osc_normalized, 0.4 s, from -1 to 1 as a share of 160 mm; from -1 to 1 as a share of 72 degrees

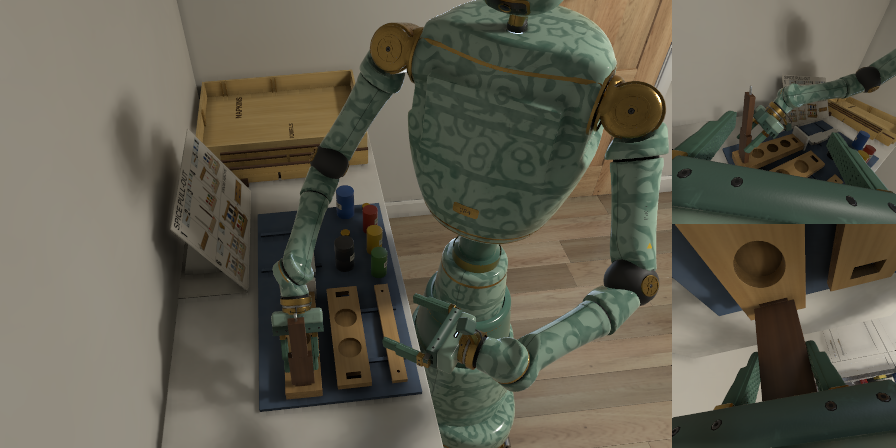R 539 -183 120, 55 43 -71, -62 78 0, 51. L 455 20 330, 0 -99 -11, -100 0 -1, 110. Base. Camera 1071 305 1250, -58 -41 -70, -55 84 -3

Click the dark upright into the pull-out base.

[-0.003, -0.001, -0.071, 0.000, 0.000, 0.000, 0.25, 0.000, 0.000, 0.000, 0.000, 0.000, 0.000, -1.00, 0.000, 0.000, 0.000]
